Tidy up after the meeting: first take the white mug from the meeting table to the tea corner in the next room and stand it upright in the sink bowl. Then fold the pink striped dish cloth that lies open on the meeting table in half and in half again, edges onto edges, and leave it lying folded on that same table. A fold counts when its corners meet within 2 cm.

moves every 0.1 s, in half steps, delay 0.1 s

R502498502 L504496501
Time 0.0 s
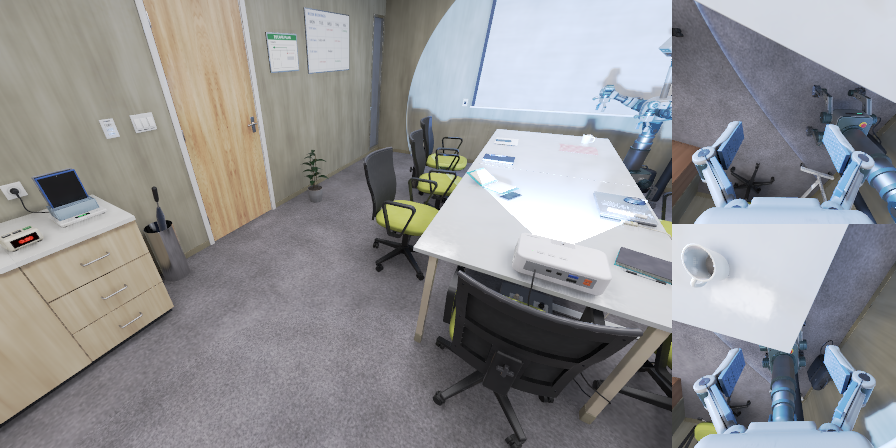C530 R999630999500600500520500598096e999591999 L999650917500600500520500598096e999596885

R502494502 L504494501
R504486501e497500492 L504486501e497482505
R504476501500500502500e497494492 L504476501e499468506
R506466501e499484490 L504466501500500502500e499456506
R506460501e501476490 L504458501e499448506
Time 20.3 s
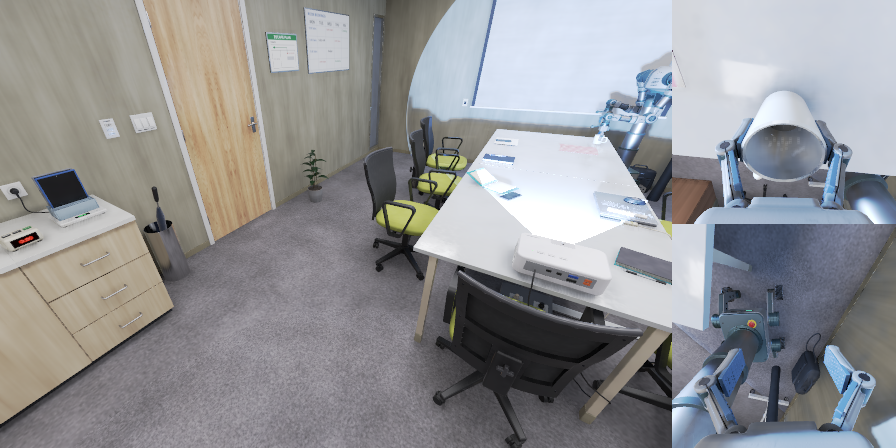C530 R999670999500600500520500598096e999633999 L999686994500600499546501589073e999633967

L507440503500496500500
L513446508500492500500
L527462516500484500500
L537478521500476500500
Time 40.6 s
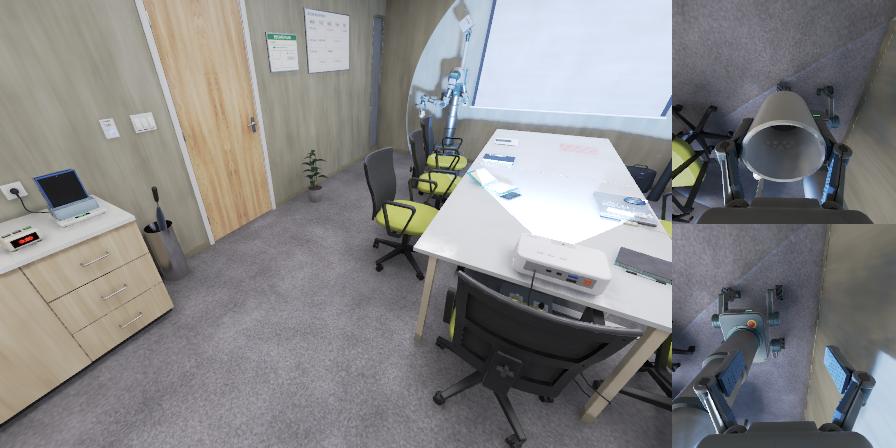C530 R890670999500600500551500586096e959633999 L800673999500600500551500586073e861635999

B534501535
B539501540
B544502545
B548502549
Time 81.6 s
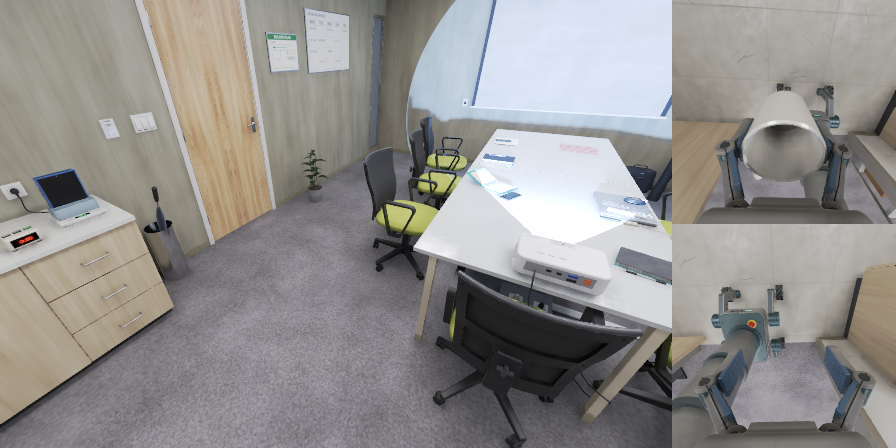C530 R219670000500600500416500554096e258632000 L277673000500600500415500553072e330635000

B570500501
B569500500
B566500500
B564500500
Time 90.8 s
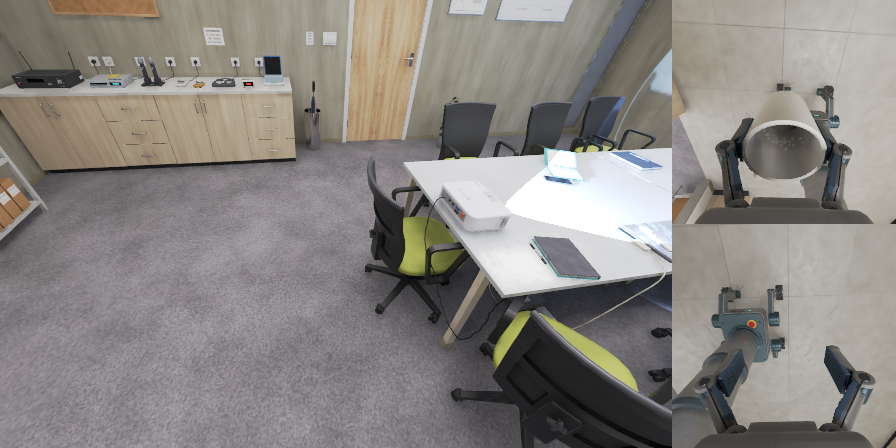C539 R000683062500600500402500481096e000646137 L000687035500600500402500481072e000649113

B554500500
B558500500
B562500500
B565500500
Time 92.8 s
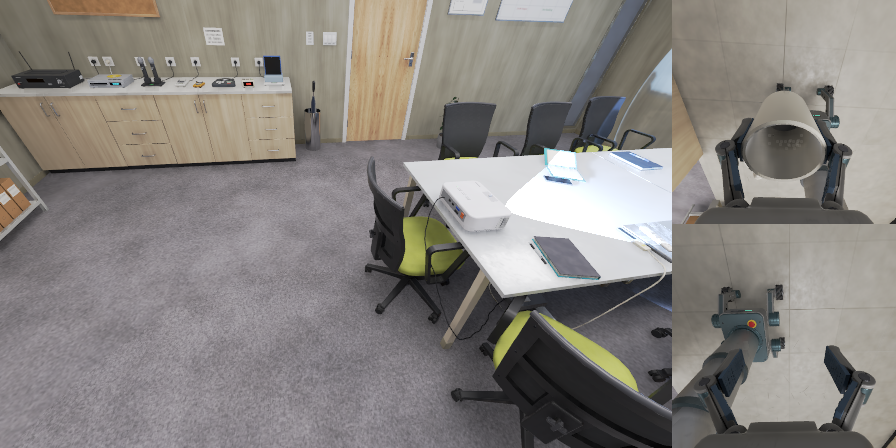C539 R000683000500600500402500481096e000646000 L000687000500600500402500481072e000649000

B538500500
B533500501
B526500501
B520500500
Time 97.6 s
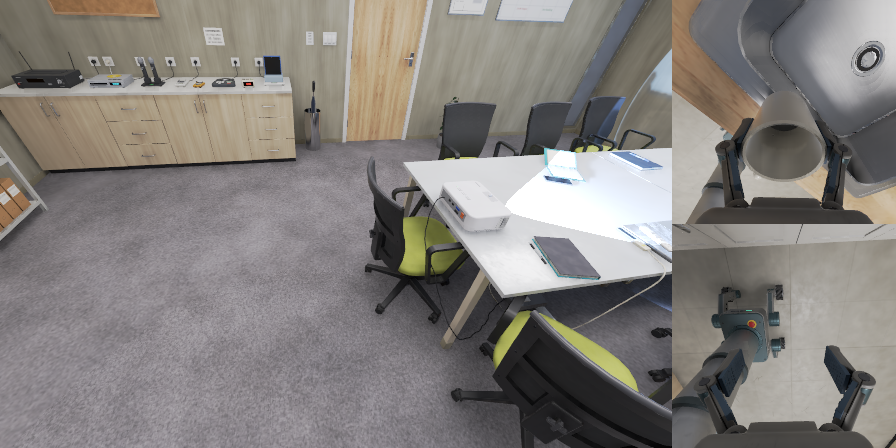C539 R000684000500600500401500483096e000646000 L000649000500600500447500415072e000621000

B547501498
B539501499
B531501499
B522501499
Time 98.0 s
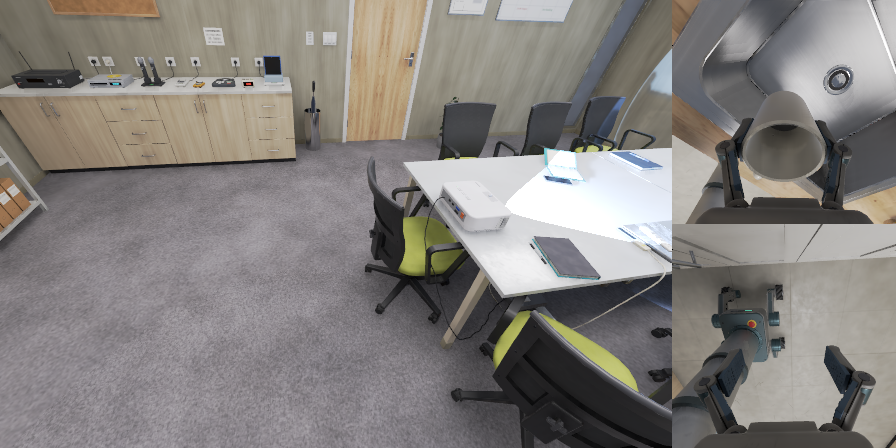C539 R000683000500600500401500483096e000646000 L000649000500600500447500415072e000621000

B512500499
hold
hold
hold
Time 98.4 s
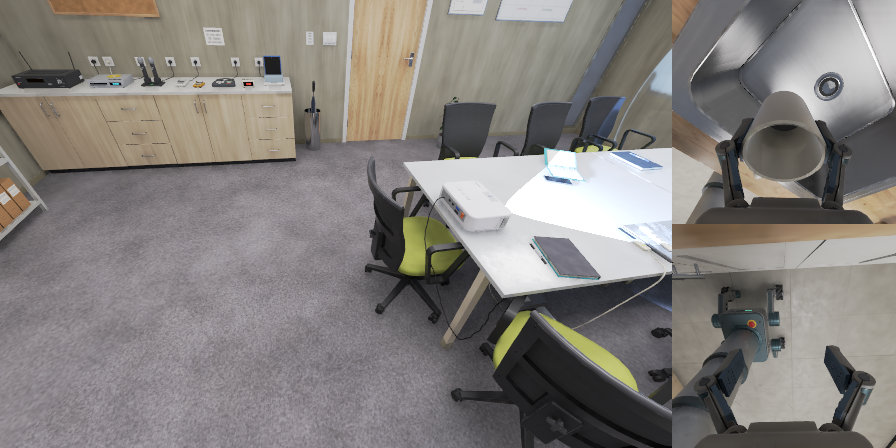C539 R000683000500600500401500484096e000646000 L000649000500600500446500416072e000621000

hold
hold
hold
hold
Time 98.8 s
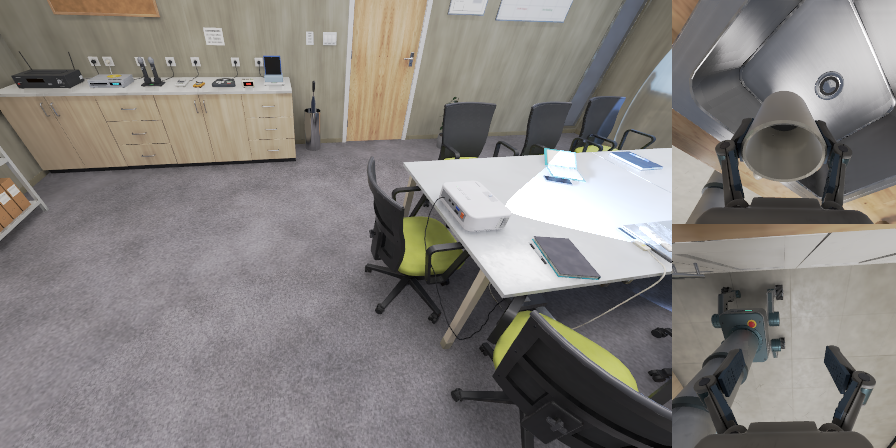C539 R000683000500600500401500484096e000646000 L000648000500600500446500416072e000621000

hold
L497504504500498500500
L496518501500496500500
L494540501500496500500
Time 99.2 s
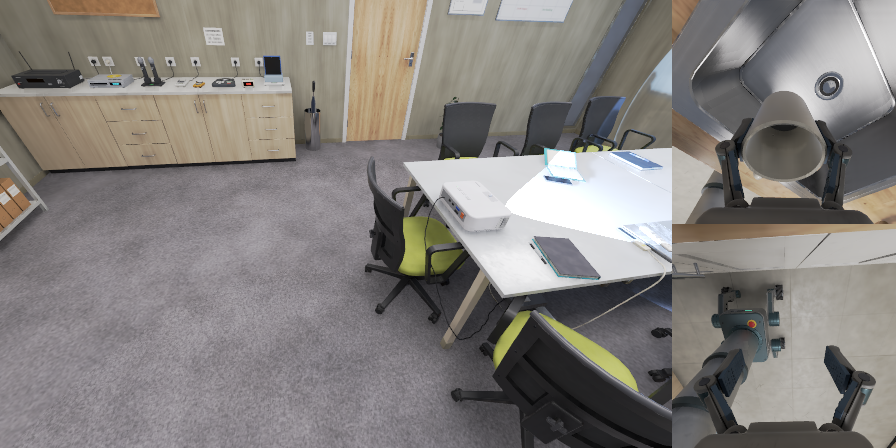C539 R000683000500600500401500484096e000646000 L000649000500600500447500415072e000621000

L494558501500496500500
L495572503
L499578504
L501584504
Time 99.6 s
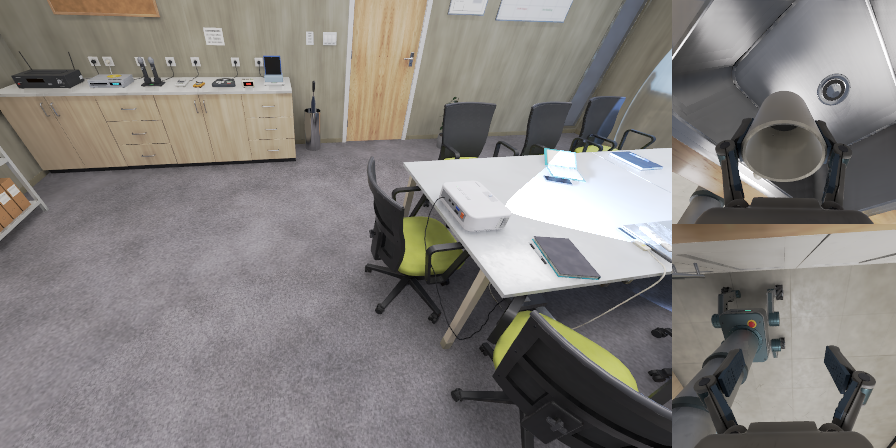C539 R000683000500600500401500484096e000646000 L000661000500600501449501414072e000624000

L501584504
L499584504
L501580504
L502570502
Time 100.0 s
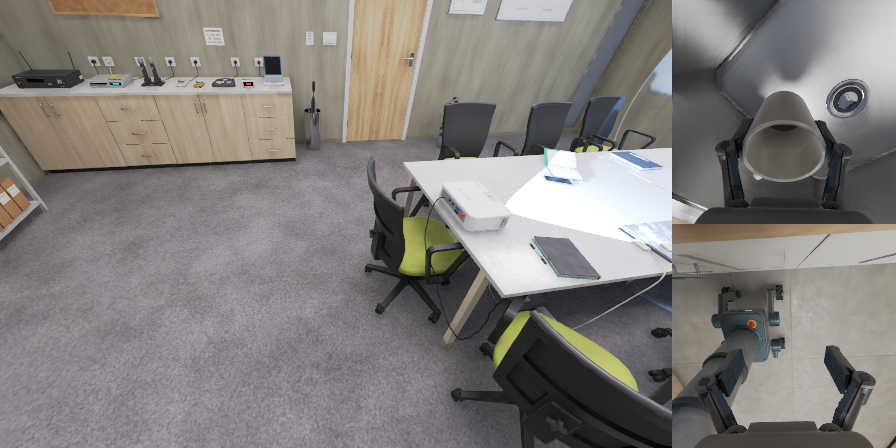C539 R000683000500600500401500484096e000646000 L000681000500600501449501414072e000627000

L502558502
L500538502
L502524502
L502518502
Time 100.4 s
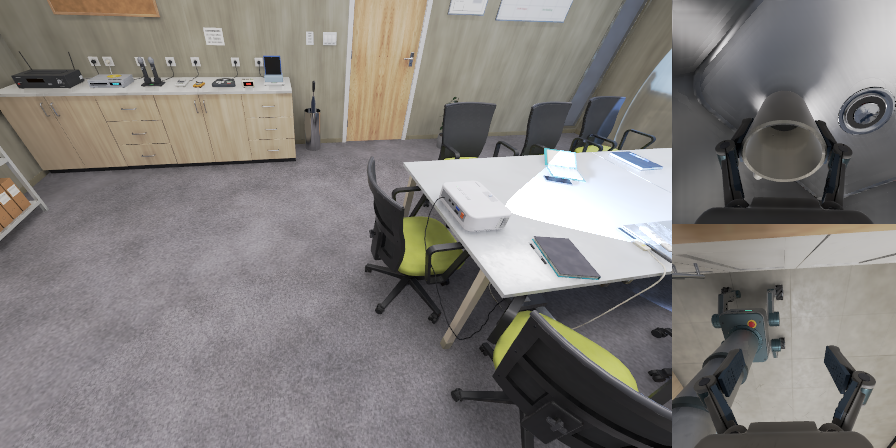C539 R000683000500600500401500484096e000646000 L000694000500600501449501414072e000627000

L499516504
L499510504
L499512504500500500500
hold
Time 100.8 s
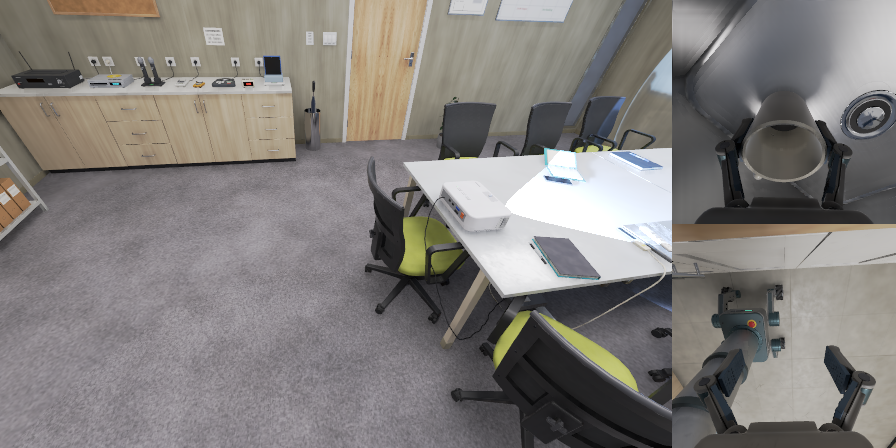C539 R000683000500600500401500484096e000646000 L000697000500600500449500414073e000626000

hold
L499510504500500500504
L499508504500500500513
L499504504
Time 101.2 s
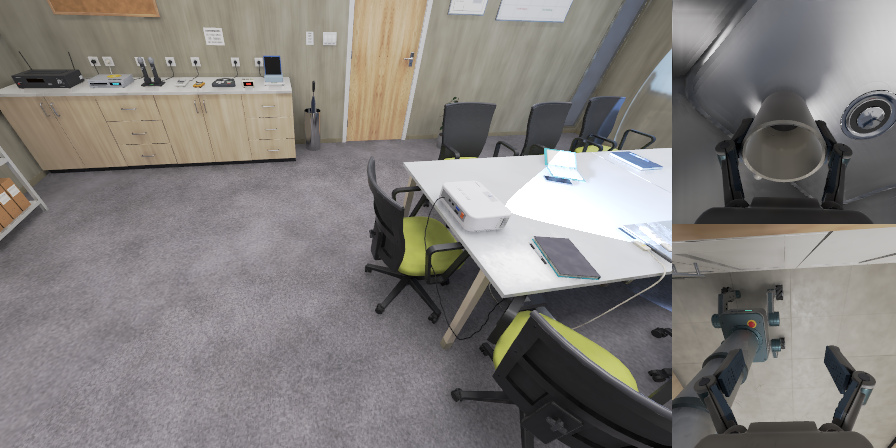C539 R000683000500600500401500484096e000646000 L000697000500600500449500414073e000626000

L502490502500500500512
L499484504
L499480504
L500468502
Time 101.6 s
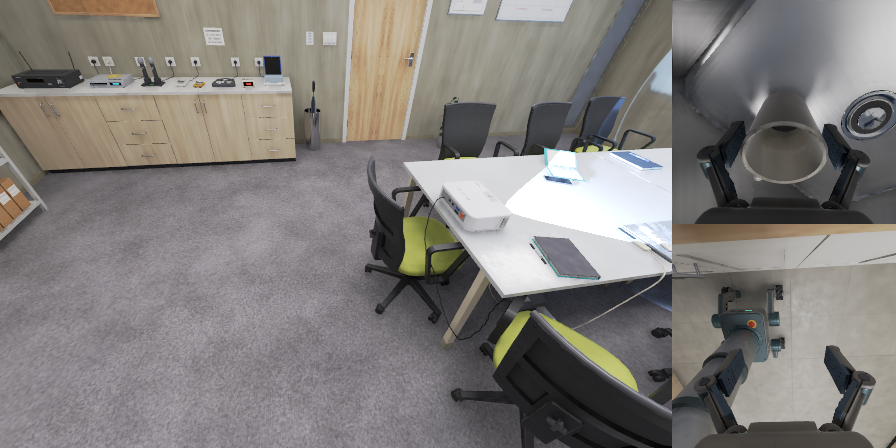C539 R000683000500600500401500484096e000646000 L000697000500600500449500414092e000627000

L500454502
L500436502500502500500
L501420504500504500500
L501404504500510500500
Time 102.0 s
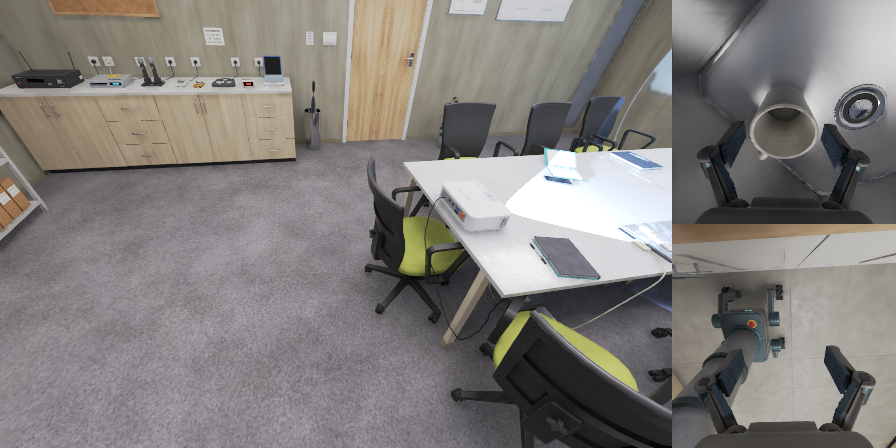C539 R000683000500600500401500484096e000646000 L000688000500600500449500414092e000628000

L499396508500514500500
L499392508500516500500
L501394508502516500500
L501412508502514500500
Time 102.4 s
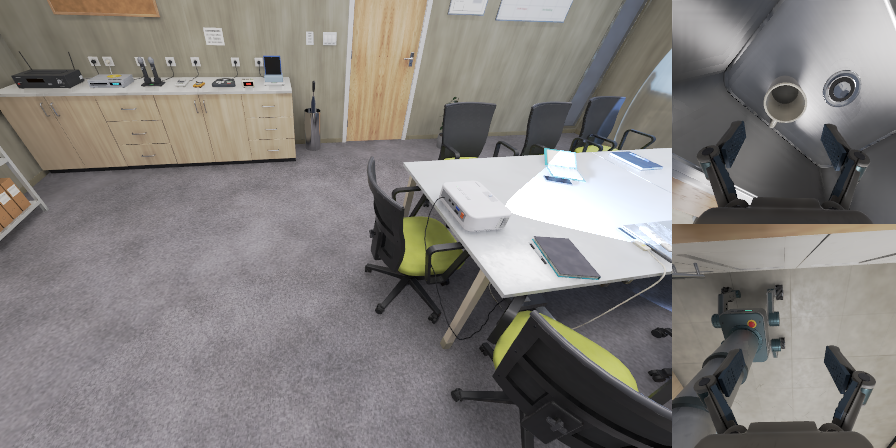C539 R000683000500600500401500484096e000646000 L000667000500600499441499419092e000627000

L499436506502510500500
L499464504502506500500
hold
hold
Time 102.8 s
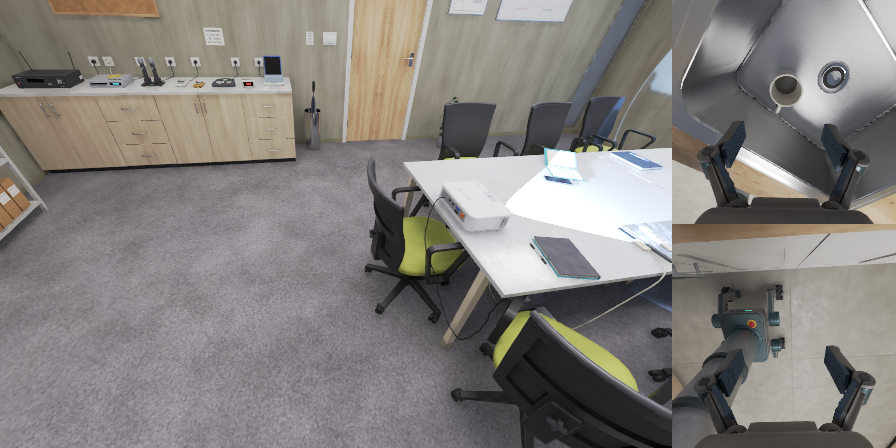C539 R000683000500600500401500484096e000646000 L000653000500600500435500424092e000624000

hold
E500493
E500476
E500460
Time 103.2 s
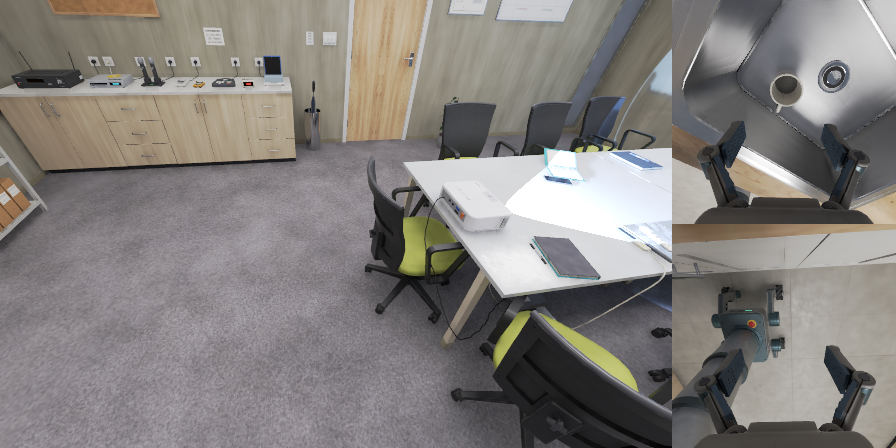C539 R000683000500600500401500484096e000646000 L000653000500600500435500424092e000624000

E500458
hold
hold
hold
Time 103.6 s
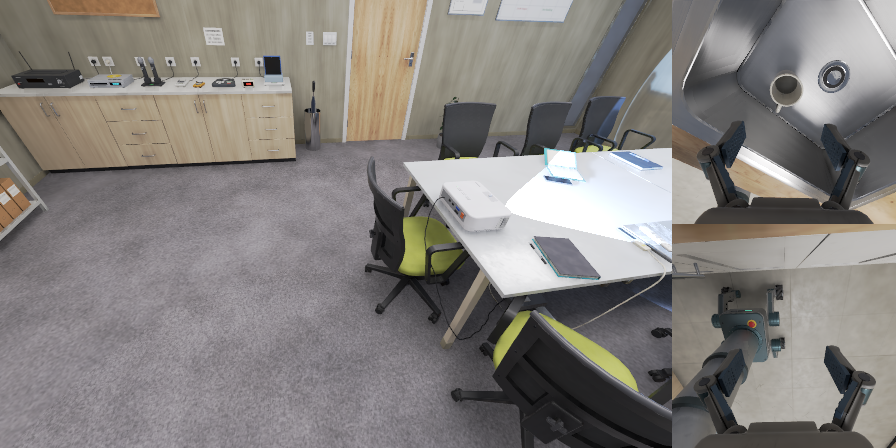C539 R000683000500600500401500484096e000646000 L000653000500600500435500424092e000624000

hold
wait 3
B499500500
B493500500
B484500500
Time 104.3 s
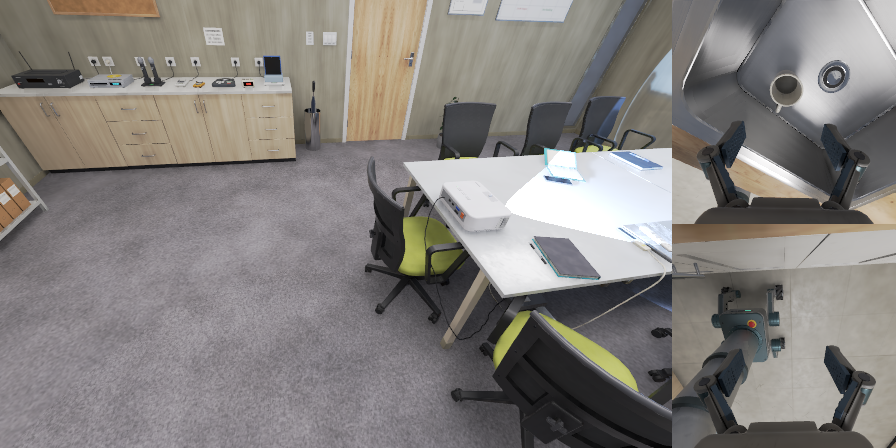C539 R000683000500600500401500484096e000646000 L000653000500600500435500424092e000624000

B475500501
B467500501
B458500501
B451499501
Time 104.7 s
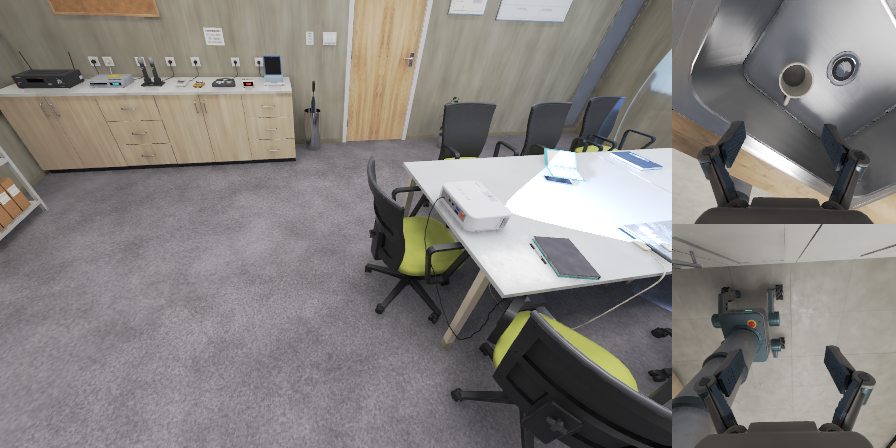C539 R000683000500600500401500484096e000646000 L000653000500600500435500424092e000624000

B445499501
B439499501
B434500501
B432500501
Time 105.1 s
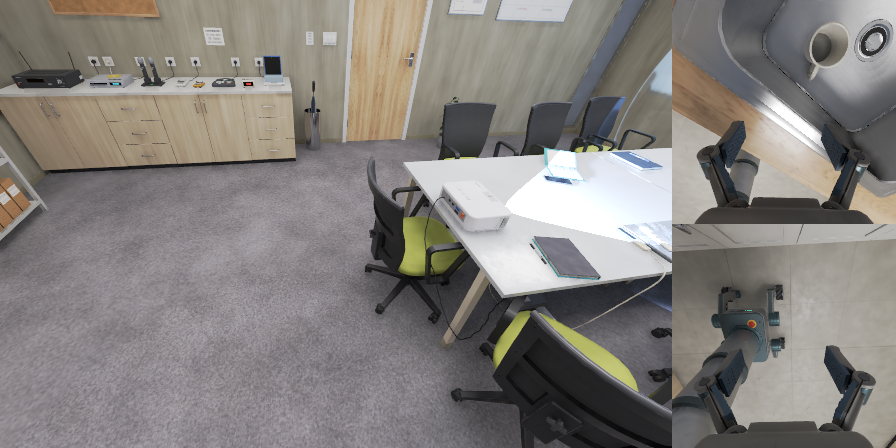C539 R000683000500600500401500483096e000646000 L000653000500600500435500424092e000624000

B430500501
B430499502
B430499502
B433499501
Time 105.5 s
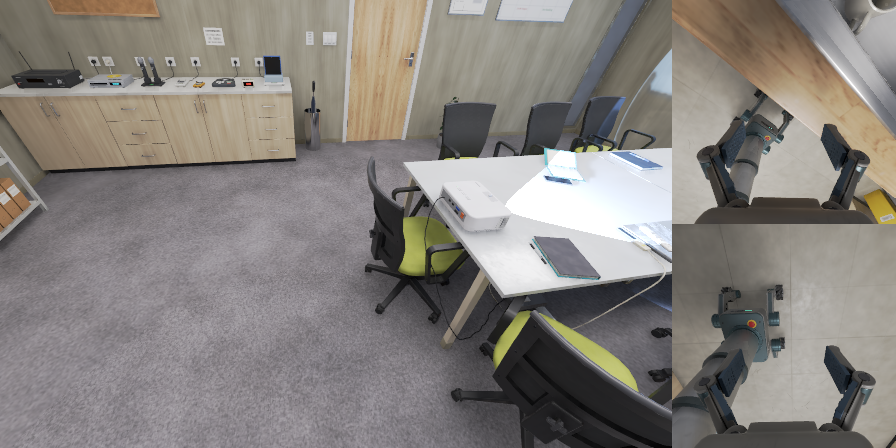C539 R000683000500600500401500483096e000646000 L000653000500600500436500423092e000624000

B435500501
B440500501
B445500501
B452500501
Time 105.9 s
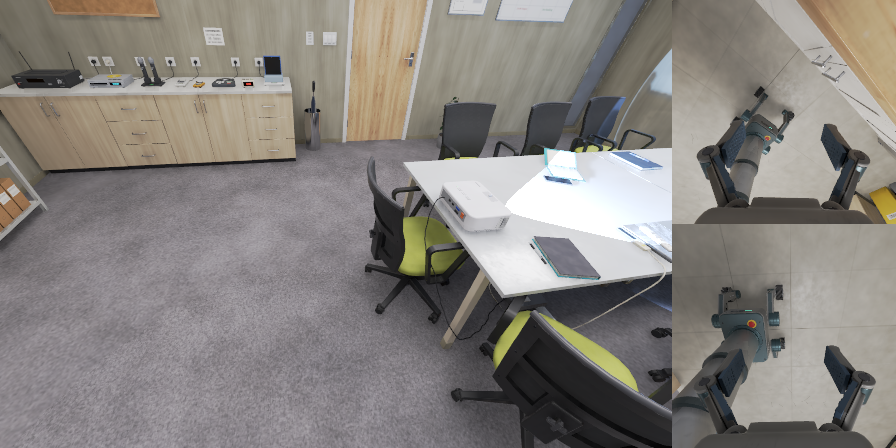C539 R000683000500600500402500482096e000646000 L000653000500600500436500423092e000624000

B459500501
B467499501
B476499501
B485500500
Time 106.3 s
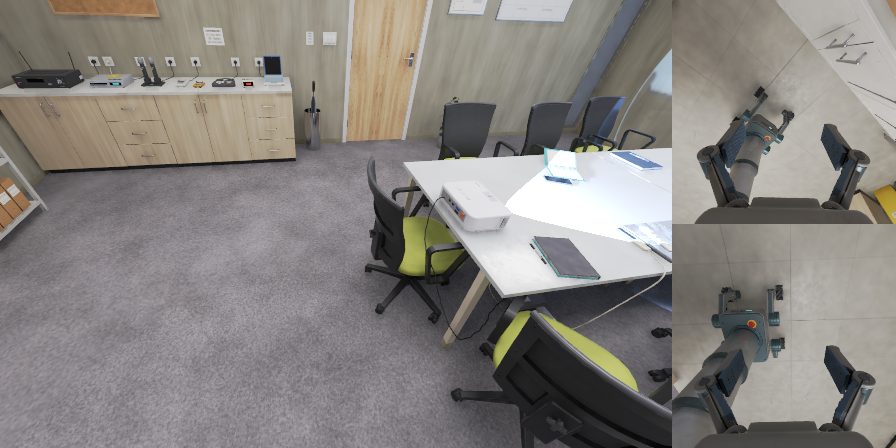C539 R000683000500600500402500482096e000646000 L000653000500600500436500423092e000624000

hold
B498501501
B497504504
B495508506
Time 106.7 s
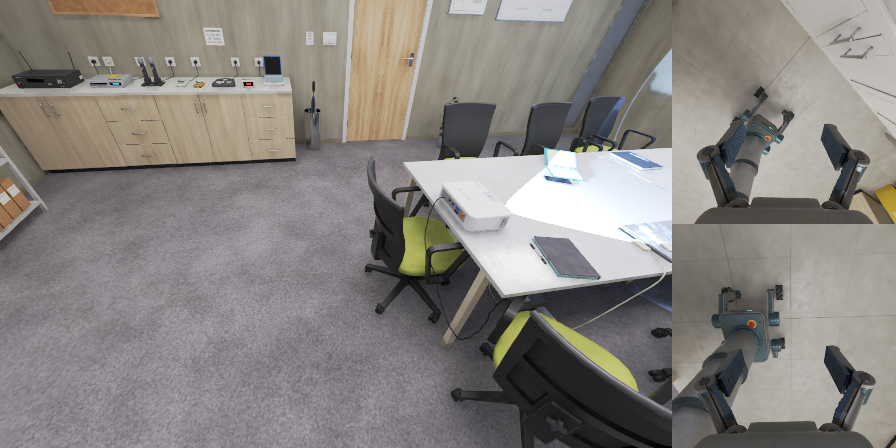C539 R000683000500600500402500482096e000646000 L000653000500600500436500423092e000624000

B493511508
B490513510
B487516513
B485519515
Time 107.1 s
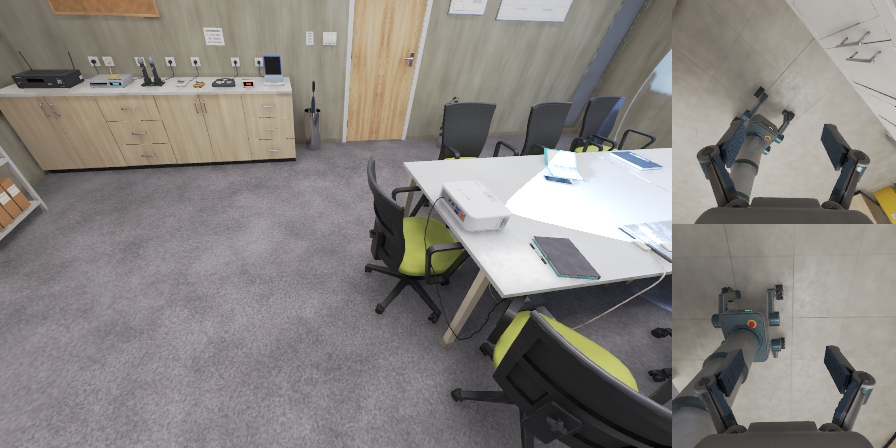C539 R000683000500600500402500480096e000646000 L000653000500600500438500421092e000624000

B483522518
B481525520
B479527522
B477530524
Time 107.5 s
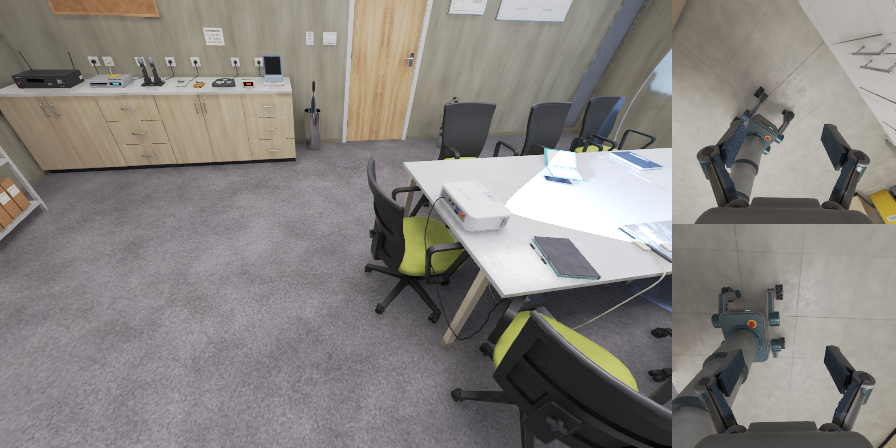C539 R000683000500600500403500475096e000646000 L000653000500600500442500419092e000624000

B475532526
B473535528
B470537530
B468540532
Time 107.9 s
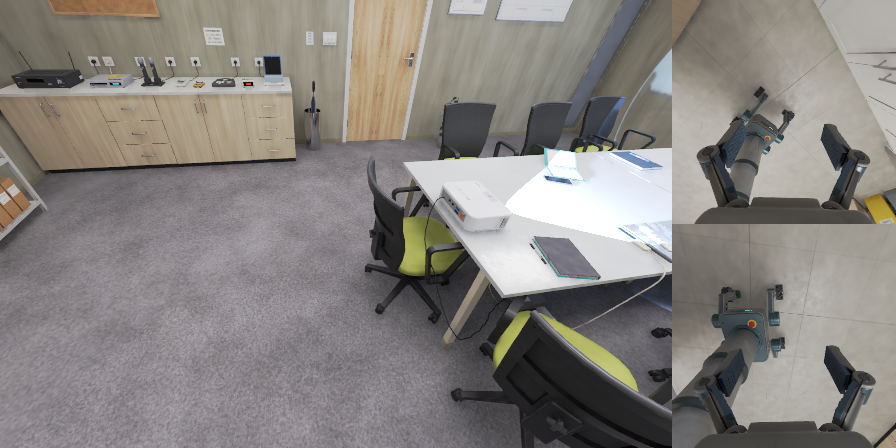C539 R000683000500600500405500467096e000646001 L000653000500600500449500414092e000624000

B467542534
B466544536
B464546537
B462547538
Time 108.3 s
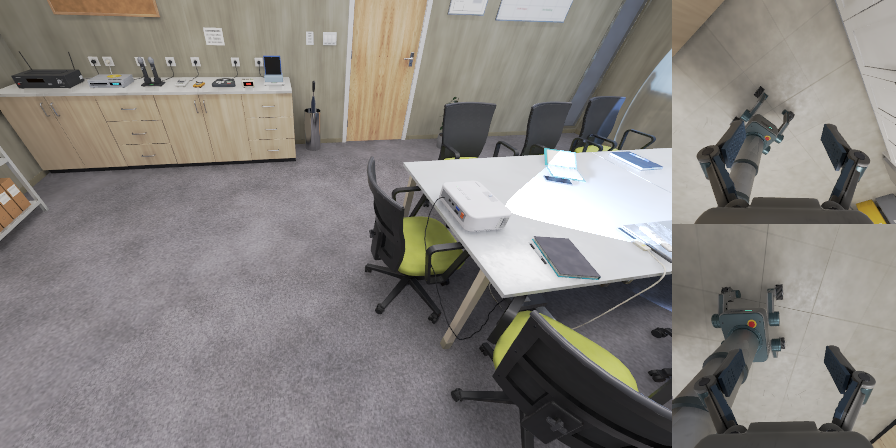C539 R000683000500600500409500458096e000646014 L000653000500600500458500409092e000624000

B460549540
B459551542
B458552543
B456553544
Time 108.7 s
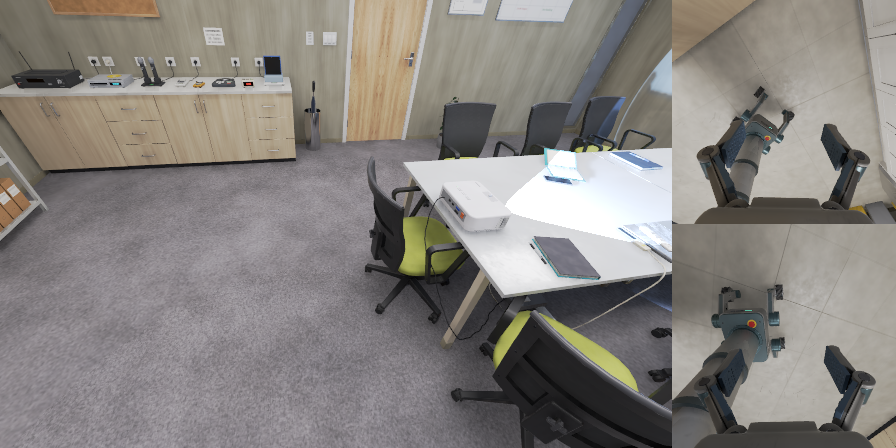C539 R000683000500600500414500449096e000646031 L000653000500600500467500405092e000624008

B455555545
B455556546
B454557547
B453558547
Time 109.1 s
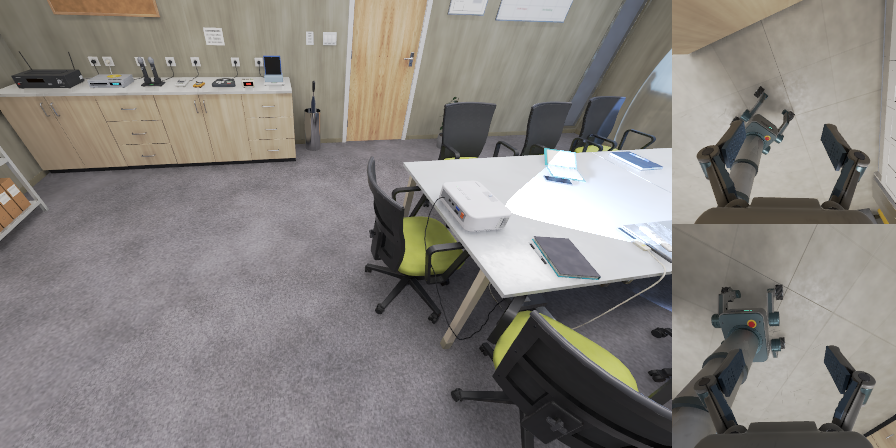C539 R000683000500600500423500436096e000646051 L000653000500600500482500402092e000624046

B452559548
B452559549
B451559549
B451560549
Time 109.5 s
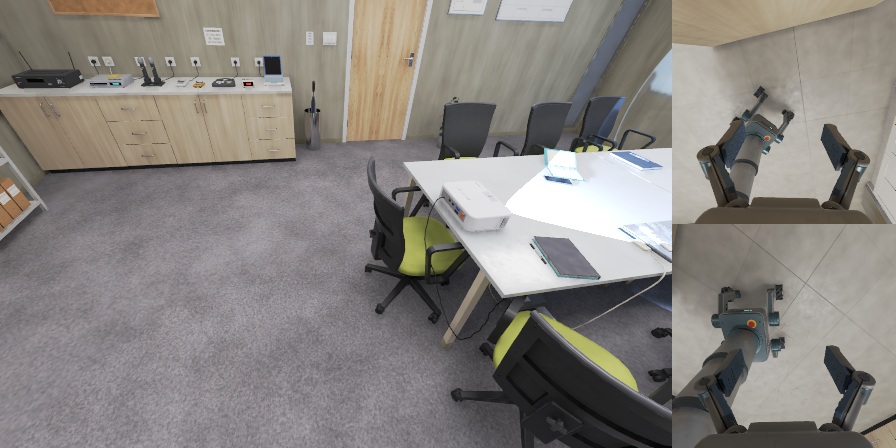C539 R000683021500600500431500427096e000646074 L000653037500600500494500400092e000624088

B451560549
B451560549
B451560549
B452560549
